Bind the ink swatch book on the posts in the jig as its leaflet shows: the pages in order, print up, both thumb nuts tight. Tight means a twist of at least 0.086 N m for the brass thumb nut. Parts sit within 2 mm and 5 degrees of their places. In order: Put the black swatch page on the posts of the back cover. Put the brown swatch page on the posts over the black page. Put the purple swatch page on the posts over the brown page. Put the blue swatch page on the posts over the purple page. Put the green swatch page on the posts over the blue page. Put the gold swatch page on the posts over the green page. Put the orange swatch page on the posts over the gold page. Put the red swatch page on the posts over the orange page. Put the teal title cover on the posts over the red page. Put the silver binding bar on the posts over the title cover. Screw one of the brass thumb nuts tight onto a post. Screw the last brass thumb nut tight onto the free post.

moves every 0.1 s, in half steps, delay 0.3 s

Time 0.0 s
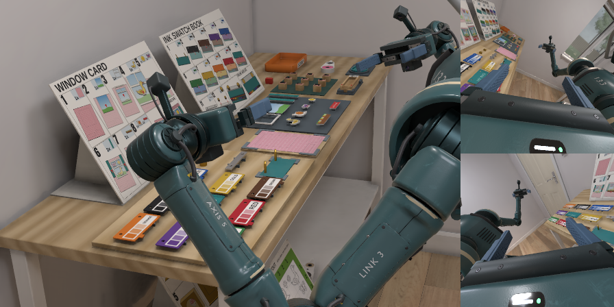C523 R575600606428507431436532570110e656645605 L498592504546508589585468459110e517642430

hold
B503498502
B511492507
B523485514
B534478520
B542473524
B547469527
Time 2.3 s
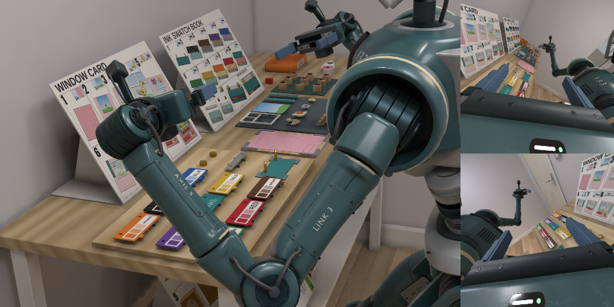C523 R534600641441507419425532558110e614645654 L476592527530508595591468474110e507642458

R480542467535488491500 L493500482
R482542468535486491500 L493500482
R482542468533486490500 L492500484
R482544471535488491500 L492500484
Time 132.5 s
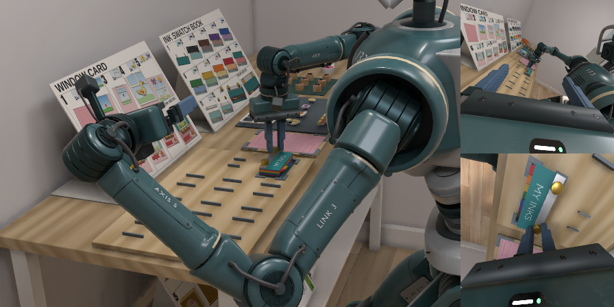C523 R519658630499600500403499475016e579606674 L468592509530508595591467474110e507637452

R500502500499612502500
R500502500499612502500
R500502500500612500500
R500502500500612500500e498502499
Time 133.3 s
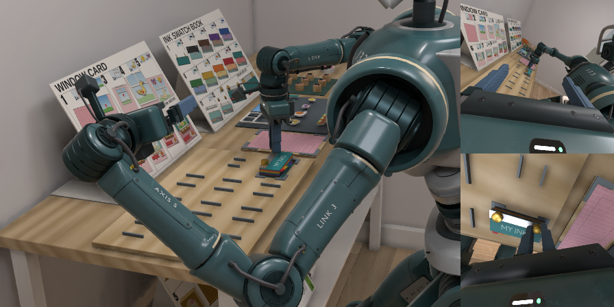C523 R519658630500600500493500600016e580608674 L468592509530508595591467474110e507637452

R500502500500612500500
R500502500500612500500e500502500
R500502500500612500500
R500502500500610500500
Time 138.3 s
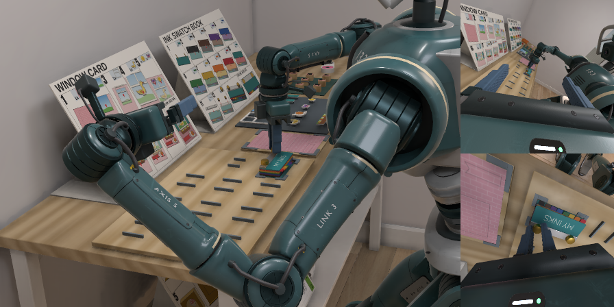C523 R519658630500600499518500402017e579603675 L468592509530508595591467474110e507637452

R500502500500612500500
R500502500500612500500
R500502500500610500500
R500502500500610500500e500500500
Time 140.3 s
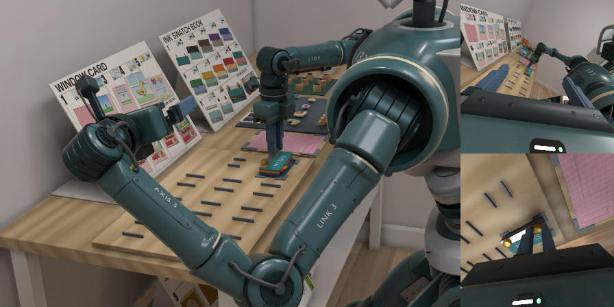C523 R519658630500600499568501573017e580610674 L468592509530508595591467474110e507637452

R500502500500610500500
R500502500500604500500
R500502500500566500500
R500502500500524500500
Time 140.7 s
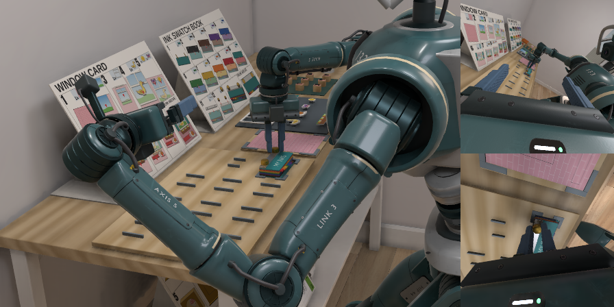C523 R519658630500600499600500499017e580611674 L468592509530508595591467474110e507637452

hold
hold
R500502500500500500514
R500502500500500500509
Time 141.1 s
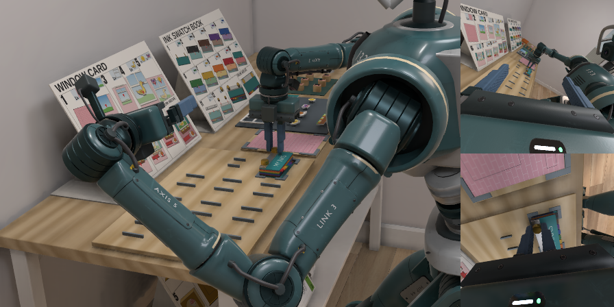C523 R519658630500600499592500461017e580612673 L468592509530508595591467474110e507637452

hold
hold
R500498500500474500500
R500498500500432500500
R500498500500402500500
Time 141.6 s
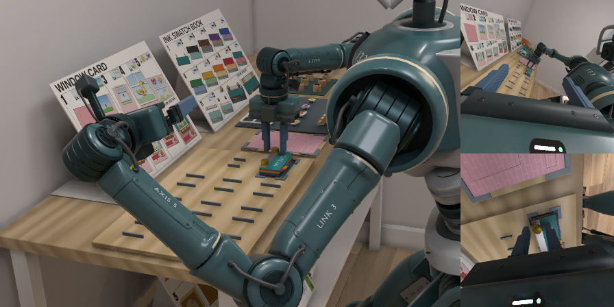C523 R519658630500600499592500460030e580612673 L468592509530508595591467474110e507637452

R500500500500390500500
R500500500500388500500
R500500500500390500500e500488503
R500498500500390500500
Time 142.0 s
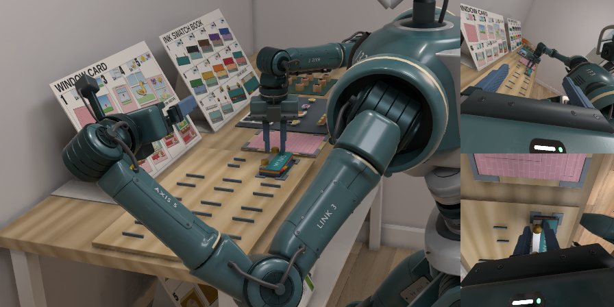C523 R519658630500600499600500502026e580611673 L468592509530508595591467474110e507637452

R500498500500390500500
R500500500500390500500
R500500500500390500500
R500500500500390500500
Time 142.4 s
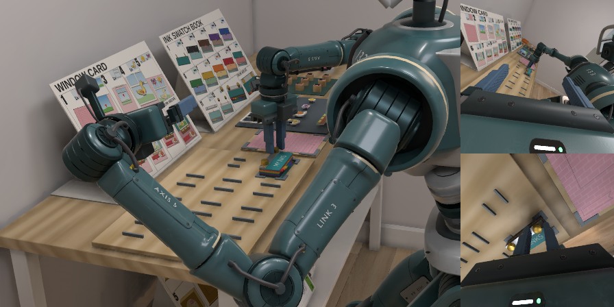C523 R519658630500600499567500575026e580609674 L468591509530508595591467474110e507637452

R500500500500388500500
R500500500500388500500
R500500500500390500500
R500500500500390500500e500488503
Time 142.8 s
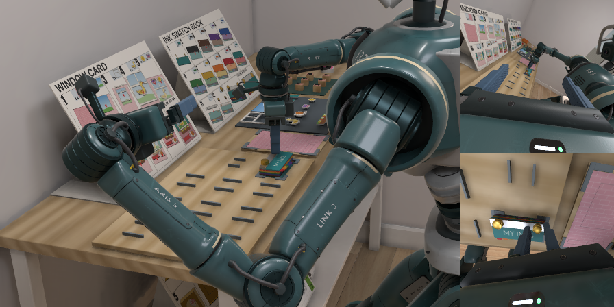C523 R519658629500600500491500600026e579608674 L468592509530508595591467474110e507637452

R500500500500390500500
R500500500500390500500
R500500500500390500500
R500500500500390500500
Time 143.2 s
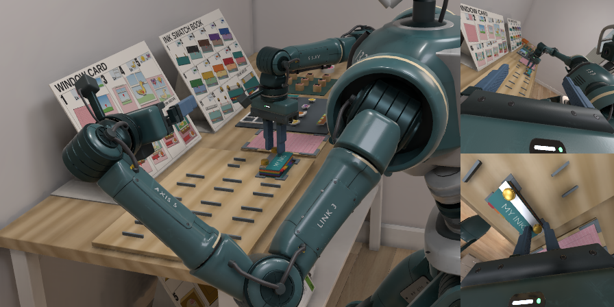C523 R519658629500600500421500561026e579607674 L468592509530508595591467474110e507637452

R500500500500390500500
R500500500500388500500
R500500500500388500500
R500500500500390500500
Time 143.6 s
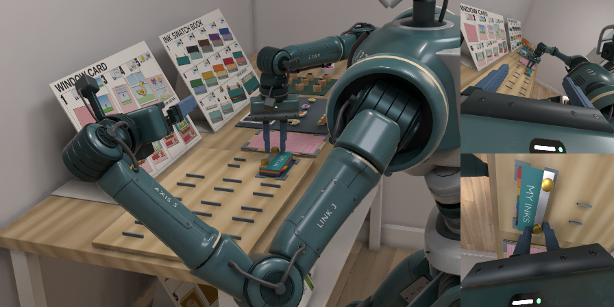C523 R519658629499600500401499485026e579606674 L468592509530508595591467474110e507637452

R500500500501390498500
R500500500501390498500e496486502
R500500500500390500500
R500500500500414500483
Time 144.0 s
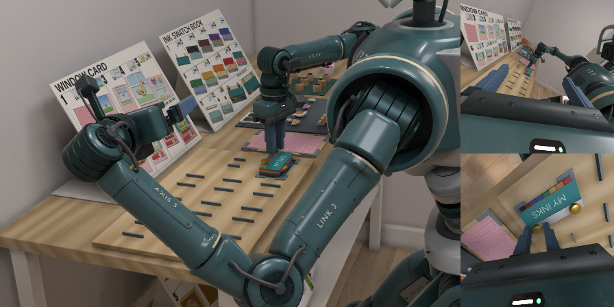C523 R519658629499600499444499417026e580605675 L468592509530508595591467474110e507637452

R500502500500456500500
R500502500500512500500
R498502499500564500500
R498502499500594500500
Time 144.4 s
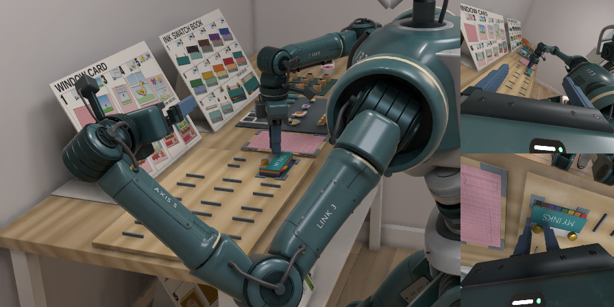C523 R519658629499600499516500401021e579603675 L468592509530508595591467474110e507637452

R498502499500604500500
R500502500500606500500
R500502500499606502500
R500502500499606502500
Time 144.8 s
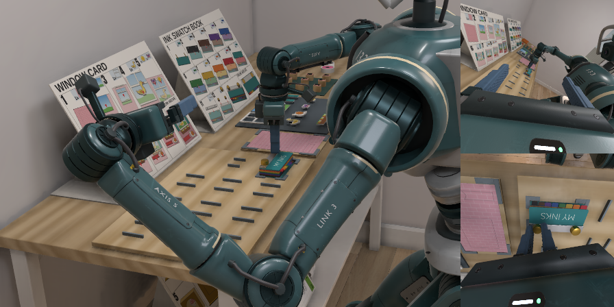C523 R519658630500600500481500402017e579604675 L468591509530508595591467474110e507637452

R500502500500606500500
R500502500500604500500e498500499
R500502500500604500500
R500502500500604500500
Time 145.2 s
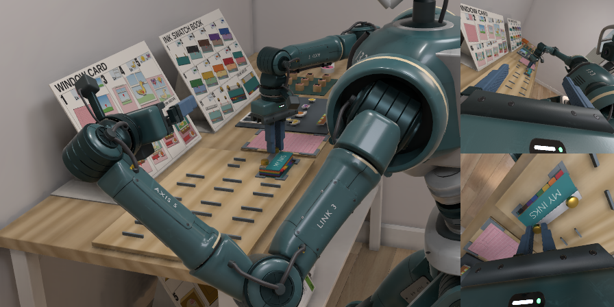C523 R519658630499600500418499443017e580606675 L468592509530508595591467474110e507637452

R500502500500606500500
R500502500500604500500
R500502500500604500500
R500502500500604500500
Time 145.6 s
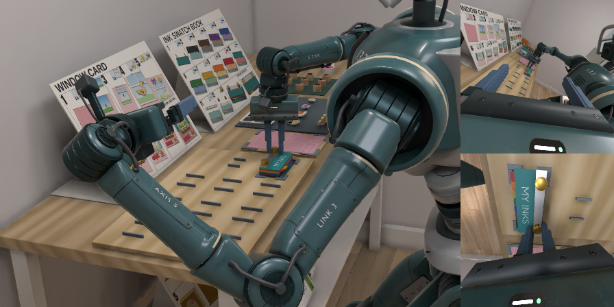C523 R519658630500600500401500517017e579606674 L468592509530508595591467474110e507637452

R500502500500606500500e502500501
R500502500500604500500
R500502500500604500500
R501502498500604500500
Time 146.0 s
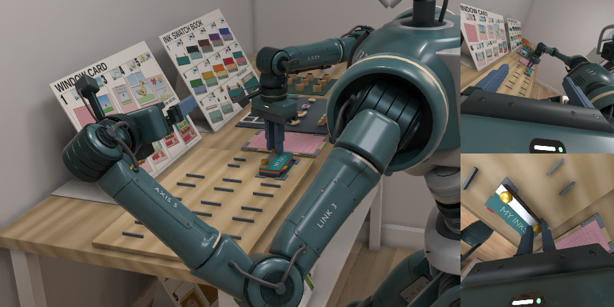C523 R519658630500600500442500581017e579608674 L468592509530508595591467474110e507637452

R501502498500606500500
R501502498500600500500
R501502498500590500500
R501502498500580500500
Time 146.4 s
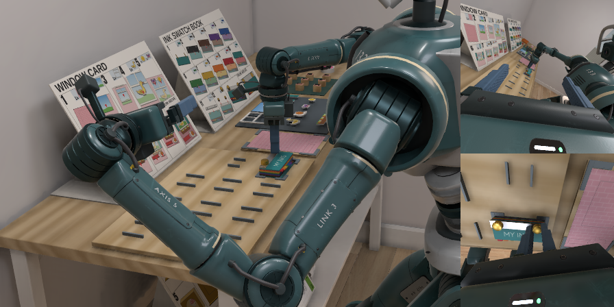C523 R519658630500600499515500599017e579609674 L468592509530508595591467474110e507637452

R498502499500572500500
R498500499500554500500
R498500499500526500500
hold
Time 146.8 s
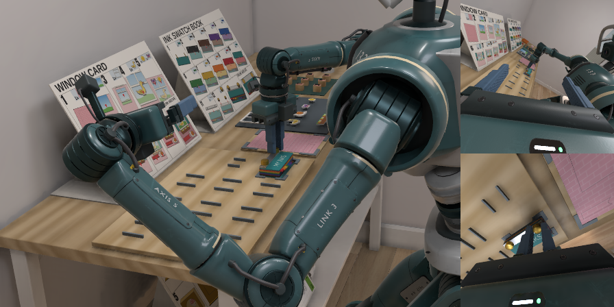C523 R519658630500600499574500568017e580610674 L468592509530508595591467474110e507637452

hold
R500500500500516500500
R500500500500530500500e500492503
R500500500500536500500
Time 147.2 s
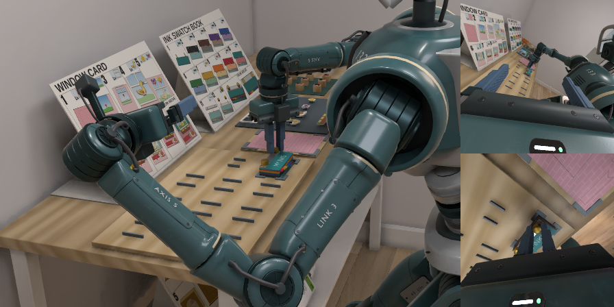C523 R519658630500600500588500548016e580611673 L468592509530508595591467474110e507637452

R500500500500534500500
R500500500500522500500
hold
hold
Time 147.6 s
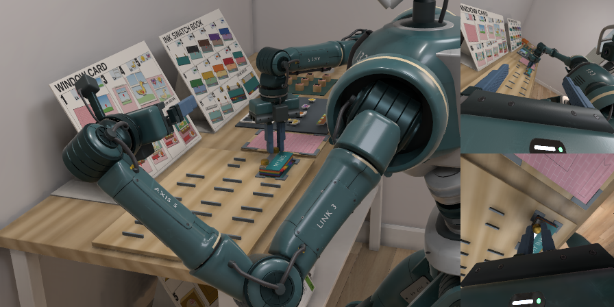C523 R519658629500600499595500532016e580610674 L468592509530508595591467474110e507637452

R498500499500502500515
R498500499500502500514
hold
hold
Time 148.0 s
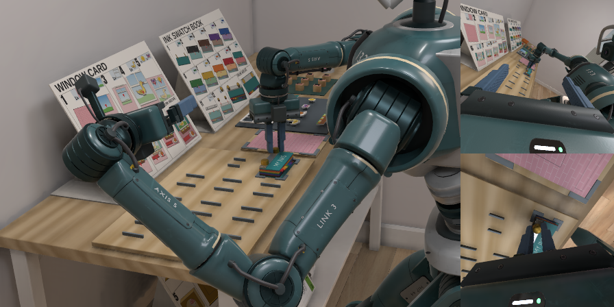C523 R519658630500600499597500523016e580610674 L468591509530508595591467474110e507637452

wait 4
R500502503
hold
hold
hold
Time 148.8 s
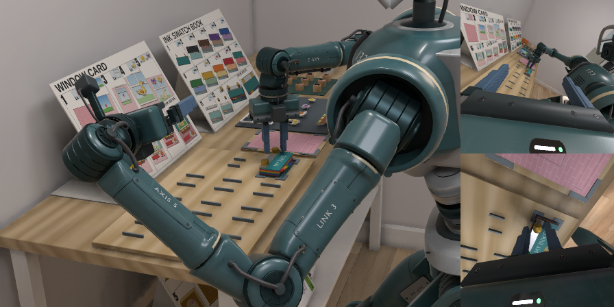C523 R519658629500600499597500522030e579610673 L468592509530508595591467474110e507637452

R500482500
R500460500498500503530
R500440500491500511500
R502430501482500519500
R505426504477500523500
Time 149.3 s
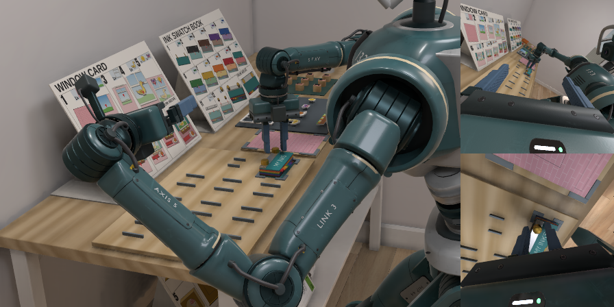C523 R519658630500600499597500522030e580610674 L468592509530508595591467474110e507637452

R507424508476498524500
R511430511479498524500
R513438513481500521500
R511454509485500516500
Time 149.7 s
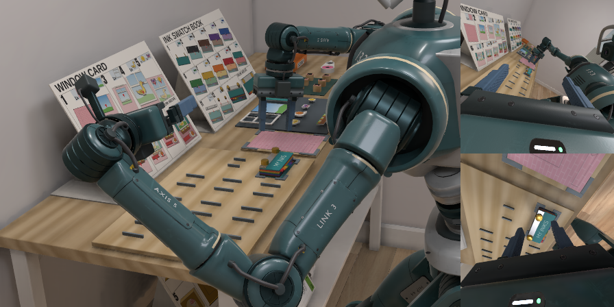C523 R520643630488599488597514522059e588605676 L468592509530508595591467474110e507637452

R508470506490500510500
R504486505
R500496503499500502500
hold
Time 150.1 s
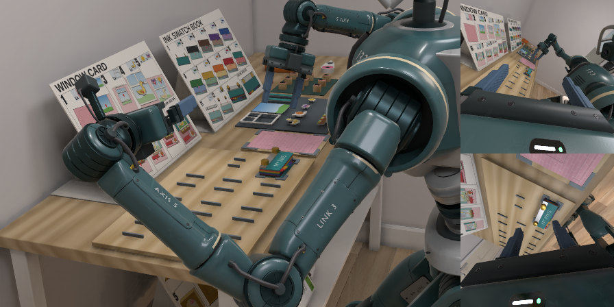C523 R522629632473593475593532519060e602599677 L468591509530508595591467474110e507637452

hold
hold
hold
hold
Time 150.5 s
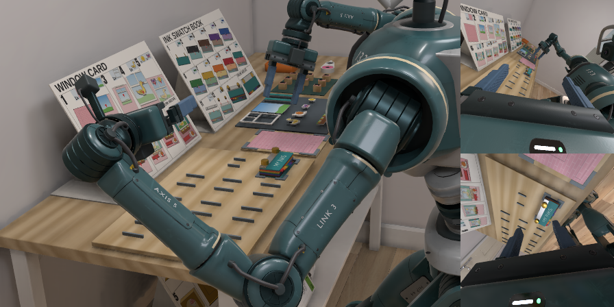C523 R523627633471592473592535518060e604598677 L468592509530508595591467474110e507637452

hold
hold
hold
hold
